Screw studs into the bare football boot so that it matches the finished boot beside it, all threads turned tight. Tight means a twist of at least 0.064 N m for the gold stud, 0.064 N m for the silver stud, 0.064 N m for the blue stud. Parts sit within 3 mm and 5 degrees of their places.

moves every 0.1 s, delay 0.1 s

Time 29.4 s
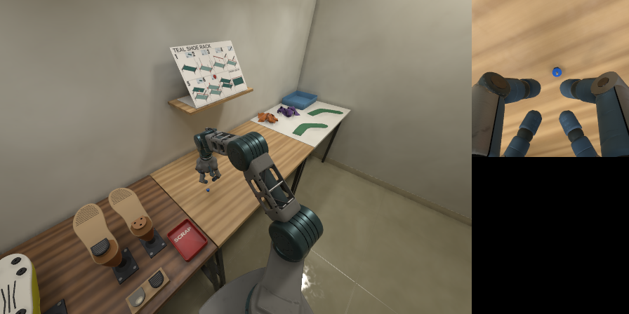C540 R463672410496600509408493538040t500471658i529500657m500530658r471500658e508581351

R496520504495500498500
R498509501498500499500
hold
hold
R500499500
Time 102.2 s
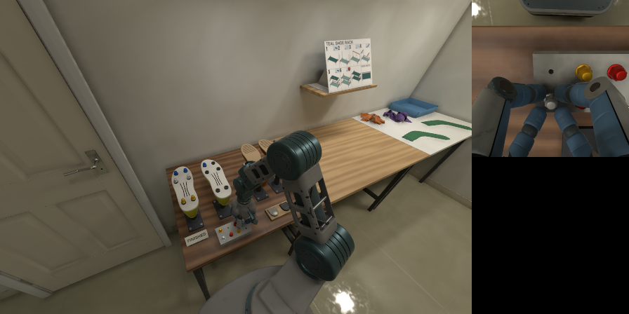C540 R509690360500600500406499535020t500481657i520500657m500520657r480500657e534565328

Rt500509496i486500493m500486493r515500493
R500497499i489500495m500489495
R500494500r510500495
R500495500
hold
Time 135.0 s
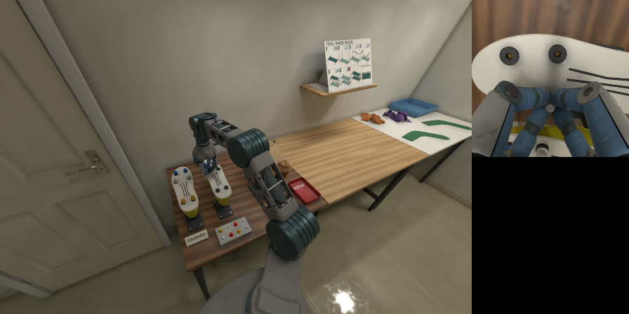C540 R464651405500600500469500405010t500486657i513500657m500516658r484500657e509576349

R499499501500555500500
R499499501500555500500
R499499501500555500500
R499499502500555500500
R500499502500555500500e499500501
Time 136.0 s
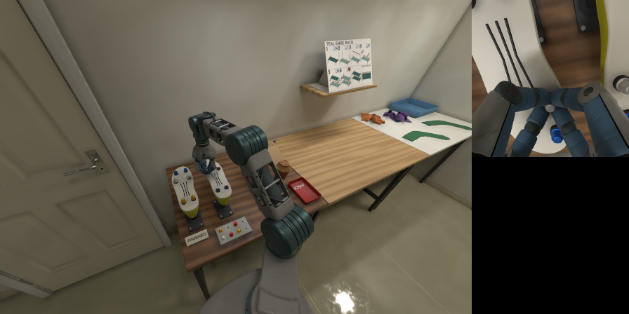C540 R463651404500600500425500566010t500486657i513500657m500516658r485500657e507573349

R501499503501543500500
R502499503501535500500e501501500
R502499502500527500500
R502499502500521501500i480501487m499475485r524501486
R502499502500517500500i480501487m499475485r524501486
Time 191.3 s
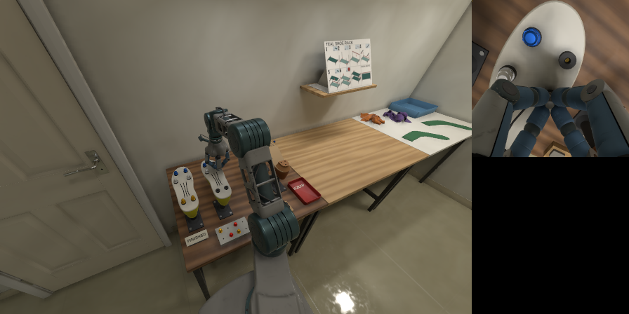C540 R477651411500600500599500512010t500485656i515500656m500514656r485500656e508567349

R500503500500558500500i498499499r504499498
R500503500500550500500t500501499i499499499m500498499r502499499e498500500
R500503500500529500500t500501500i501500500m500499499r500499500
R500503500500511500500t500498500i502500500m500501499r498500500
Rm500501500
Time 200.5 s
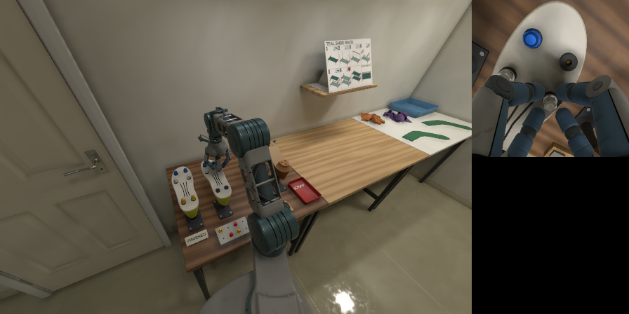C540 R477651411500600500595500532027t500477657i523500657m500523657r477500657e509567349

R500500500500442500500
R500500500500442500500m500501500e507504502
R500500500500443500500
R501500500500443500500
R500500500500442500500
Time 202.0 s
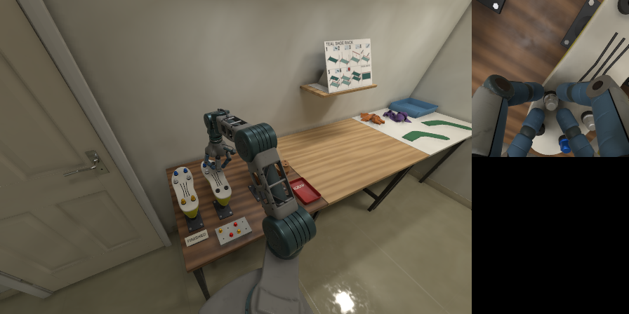C540 R477651411500600500404500471028t500476657i523500657m500524657r476500657e514572351

R500500500500443500500t500504498i494500497m500494497r507500497
R500500500501443500500t500501500i499500500m500499500r501500500
R500500500501442500500t500504498i494500497m500494497r507500497e504506499
R500499500500442500500t500507497i489500495m500489495r511500495
R501499500500443500500t500510495i485500492m500485492r516500492
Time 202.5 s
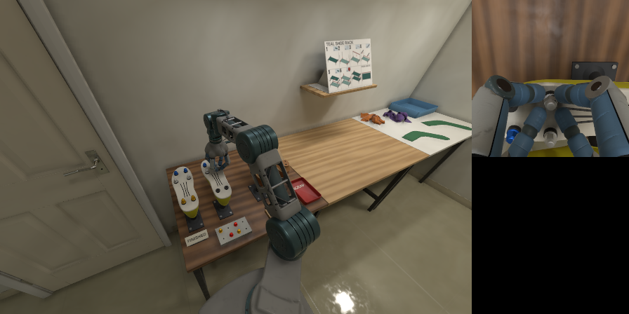C540 R477651411500600500476500403021t500480656i519500655m500519655r482500656e515573351

R500500500500451500500t500503502i499500503m500499503r495500502
R500500500500471500500t500496503i506500503m500506503r494500503
R500501501500488500500t500497501i500500501m500501501r500500501
R500502501500496500500t500499499m500499499r504500499
R500500500500507500500t500504498i493500497m500493497r509500497
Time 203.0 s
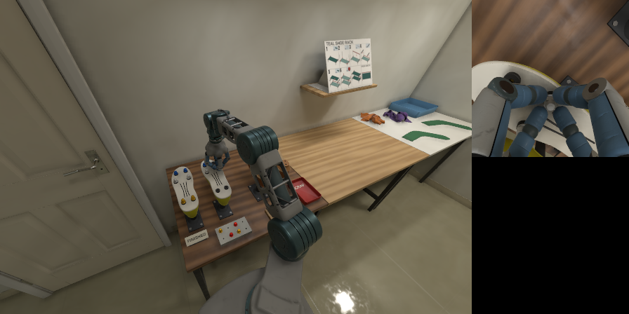C540 R477651411500600500533500406017t500481656i517500656m500518656r483500656e516575351

R500500500500529500500i493500497m500492497r508500497
R500500500500531500500t500504499i492500497m500492497r509500497
R500500500500517500500t500504499i492500496m500491496r509500496
Rt500505498i491500495m500490495r510500495
Ri490500495m500490495r511500494
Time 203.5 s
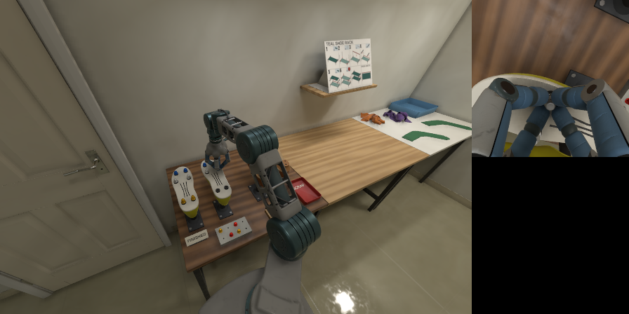C540 R477651411500600500502500400013t500484655i515500655m500516655r485500656e515574351

R500500500t500504498i492500496m500492496r509500495
R500500500500501500500t500501500i497500499m500497499r503500499
R501500501500502500500t500499500i501500500m500501500r499500500
R501499501500501500500t500497500i503500500m500503500r497500500
R500499500500497500500t500500499i500500499m500500499r501500500
R500499500500487500500t500501500i499500500
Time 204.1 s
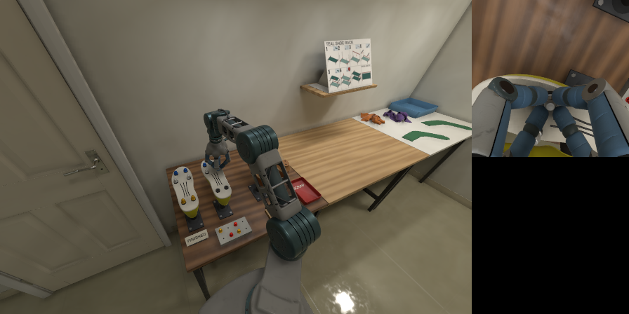C540 R478651411500600500502500400017t500482655i516500655m500518656r483500656e515574351

R500500500500479500500t500501502i500500502m500498502r502500501
R500501500500483500500t500506502m500494502r497500501
R500502500500491500500t500501502i499500502m500504502
R500502500500496500500t500498500i497500500m500505500
R500502500500501500500i496500500
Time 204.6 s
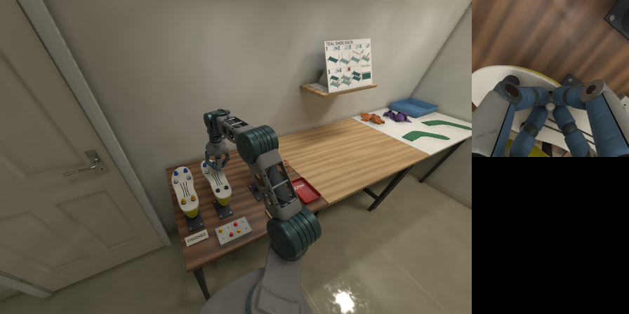C540 R477651411500600500525500403015t500484658i516500657m500518658r481500657e515574351

R500500499500522500500t500504498i497500498m500493498r504500498
R500500500500544500500t500508497i493500496m500487496r509500496
R499500500500555500500t500510496i490500494m500484494r512500494
R499500500500558500500t500509496i488500493m500486494r512500494
R499500500500558500500t500509496i485500492m500485492r514500493
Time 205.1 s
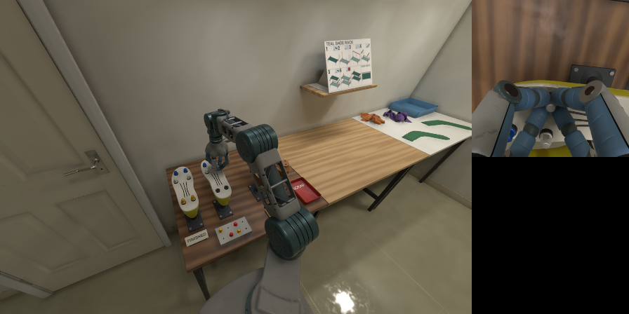C540 R478651411500600500466500406010t500487656i514500657m500516657r483500656e515573351

R499500499500558500500t500509496i483500491m500482491r516500492e499499500
R499500500500558500500t500510495i483500490m500481490
R499500501500558500500i485500491
R499500502500559500500i486500492
R499500501500559500500
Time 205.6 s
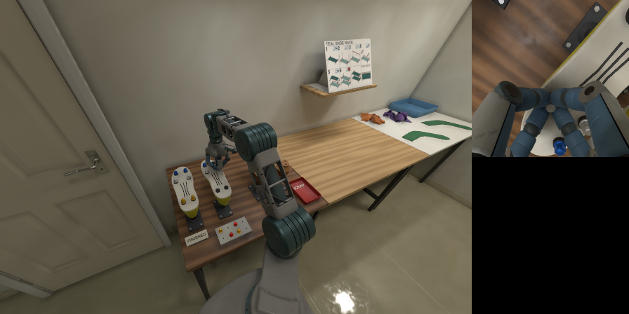C540 R478651411500600500402500482009t500488656i513500656m500516657r484500656e514572351

R498500501501558500500
R498500502500558500500
R500500502500559500500e498500501
R500500502500559500500
R500500502500559500500
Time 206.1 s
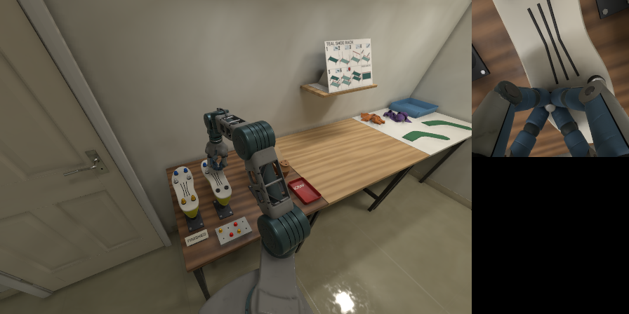C540 R477651411500600500434500575009t500487656i514500656m500516657r484500656e512570350

R500500502500559500500
R501500502500559500500
R502500501500559500500
R502500500500559500500t500512494i488500493m501483490
R502500501500559500500e499498499
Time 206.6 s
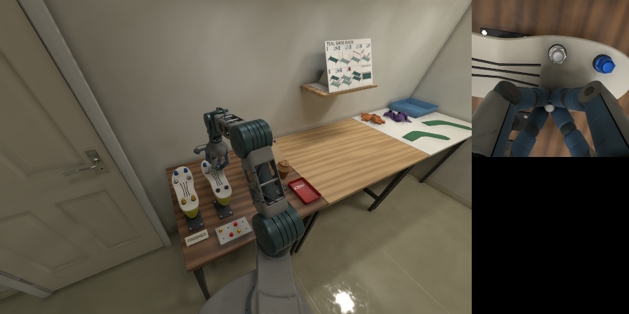C540 R477651411500600500531501595009t500487657i514500656m500515657r483500657e510568350

R502500501500559499500t500510495i485500492m501482490r517500491
R502500501500559499500m501481489r516500491
R502500500500559500500
R501500499500559500500t500512494i487500493m501482490
R501500500500559500500
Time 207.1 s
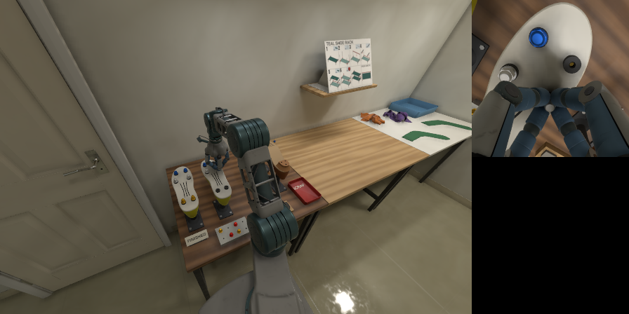C540 R477651411500600500598500521009t500486657i514500657m500515657r484500657e508567349

R501501500500559500500e498498499
R501500499500558500500
R501500499500555500500t500509495i490500494m501487493r512500494
R499500499500537499500t500504498i498500499m500496498r505500498
R499500499500516499500t500499500i502500500m500502500r500500499
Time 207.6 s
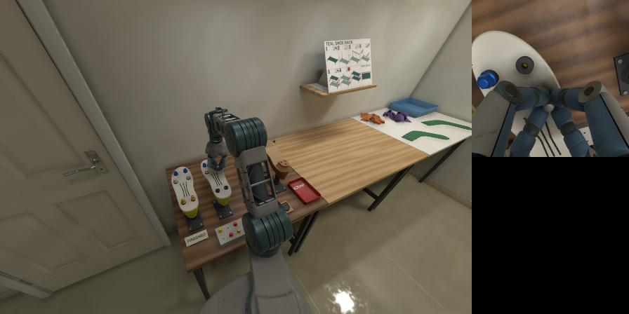C540 R478651411500600500571500429010t500485657i514500656m500514657r483500657e506566348

R500501500500504500500t500497500i502500500m500504500r498500500
Rt500496500i503500500m500504500r497500500
hold
Rm500501500r499500500
Rt500498500i501500500r501500500
R500499500t500497500i504500500m500503500r498500500
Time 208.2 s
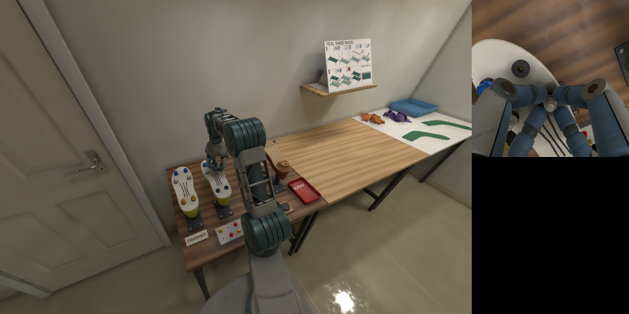C540 R477651411500600500566500424019t500481657i518500657m500519657r480500657e506566348

R500498500500498500500t500497500
R500498500500487500500
R500499500500467500500
R500500500500452500500r499500500
R500500500500446500500r499500500
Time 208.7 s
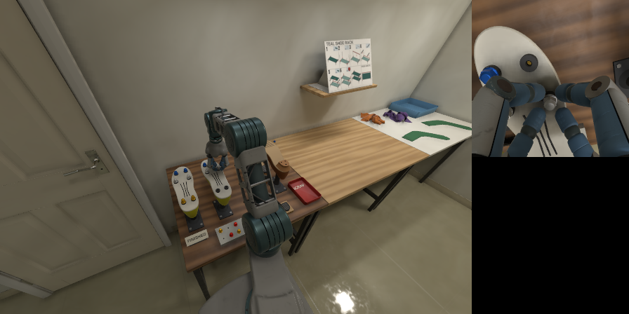C540 R477651411500600500585500448025t500478657i522500657m500522657r478500657e506566348

R501500500500445500500r499500500
R500500500500445500500r500500501e507504503
R500500500500445500500
R500500500500444500500
R500500500500444500500
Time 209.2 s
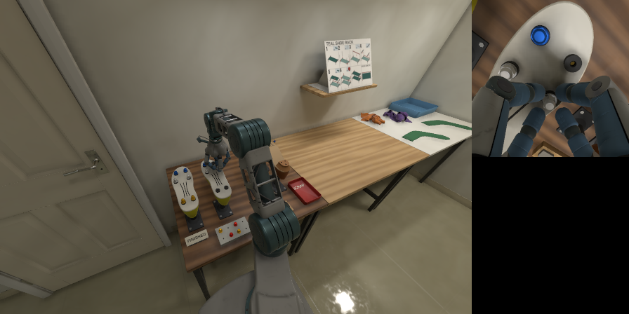C540 R477651411500600500590500543025t500478657i522500657m500522657r478500658e509567349

R500500500500444500500
R500500500499456500500
R500500500499478500500
R499500500500494500500
R500500500
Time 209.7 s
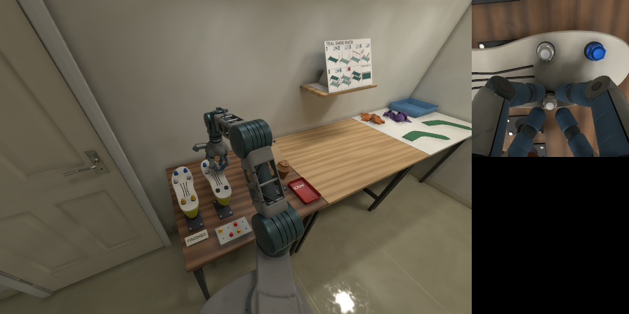C540 R477651411500600500541500591025t500478657i522500657m500522657r478500658e510568350

Rt500511500i490500501m500489501r511500500
Rt500503498i495500498m500495498r506500497
Rt500503500i497500500m500497500r504500500
Rt500502499i498500499m500498499r502500499
Rt500508497i488500495m500489496r512500495
Rt500514493i480500489m500481490r520500489
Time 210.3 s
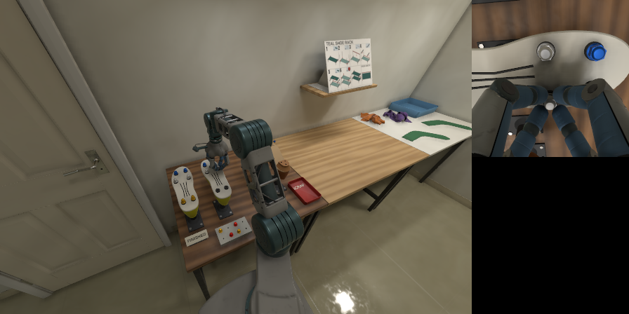C540 R478651411500600500541500591014t500483657i518500657m500517657r483500657e510568349

Rt500516492i476500486m500478487r524500486
Rt500515492
hold
Rm500480488
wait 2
R500499500500509500500
R500499500500519500500
R500499500500523500500
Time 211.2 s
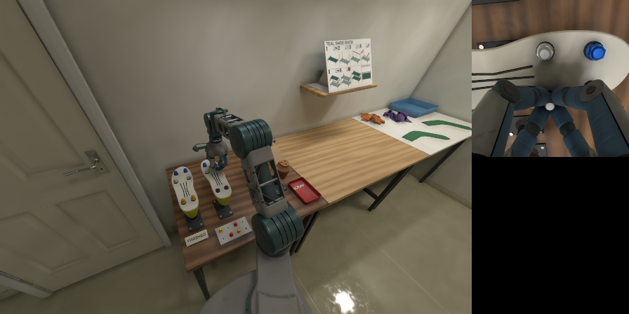C540 R477651411500600500545500589009t500485656i515500657m500513656r485500657e510568349

R500499500500522500500
R500499500500520500500
R500499500500518500500
R500499500500511500500i479500488m500478487
hold
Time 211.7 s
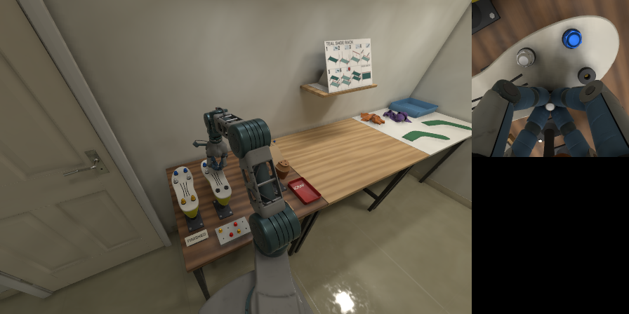C540 R477651411500600500574500567011t500485656i514500656m500515657r486500657e509568349

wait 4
R501499500
hold
hold
Rt500508496i489500494m500488493r511500494
R500499500500499500500t500501500i499500500m500501500r499500500
R500498500t500498500i502500500m500502500r498500500
R500498500500498500500t500496500i504500500m500504500r496500500
